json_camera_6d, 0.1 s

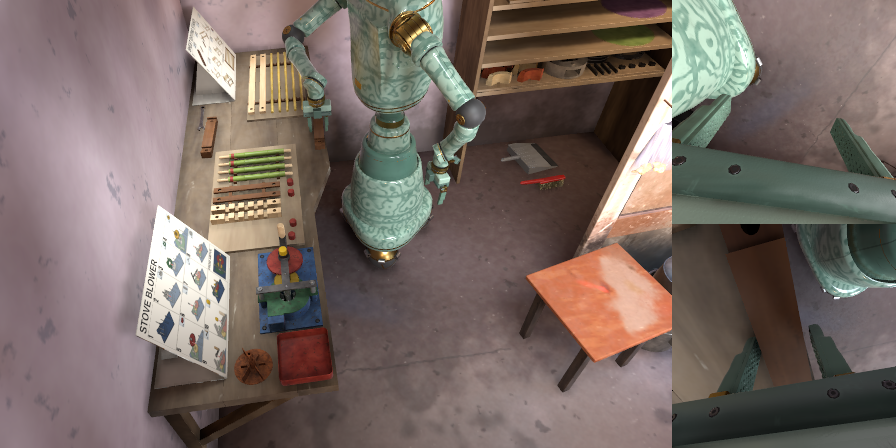R -72 -395 2016, 4 68 73, 100 -7 2, 54. L 397 -132 1991, -3 67 74, 31 71 -63, 110. Base. Camera 2020, -4 -68 -73
{"right": {"position": [-0.072, -0.395, 2.016], "rotation": [-0.069, -0.729, 0.681, 0.997, -0.075, 0.021], "gripper": 0.054}, "left": {"position": [0.397, -0.132, 1.991], "rotation": [0.951, -0.212, 0.227, 0.309, 0.714, -0.628], "gripper": 0.110}, "base": [0.000, 0.000, 0.000]}

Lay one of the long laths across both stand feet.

{"right": {"position": [-0.073, -0.407, 2.004], "rotation": [-0.069, -0.728, 0.682, 0.997, -0.074, 0.021], "gripper": 0.054}, "left": {"position": [0.397, -0.132, 1.991], "rotation": [0.951, -0.212, 0.227, 0.309, 0.714, -0.629], "gripper": 0.110}, "base": [0.000, 0.000, 0.000]}
